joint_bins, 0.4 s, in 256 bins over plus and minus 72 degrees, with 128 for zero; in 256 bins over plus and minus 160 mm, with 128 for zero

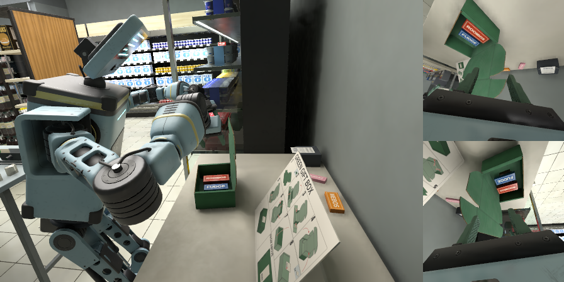R joints 100 58 -67 125 -91 67 -4, 458 -150 310, 34 53 -77, -91 38 -15, 63. L joints 107 64 -85 103 -67 54 -33, 531 233 271, 29 -64 -71, 91 42 0, 62. Torso joints 467. Base. Camera 338 -903 604, 14 93 -35, 98 -18 -7

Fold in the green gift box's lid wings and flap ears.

117 147 130 141 111 113 163 147 128 128 128 128 128 128 128 145 128 128 128 128
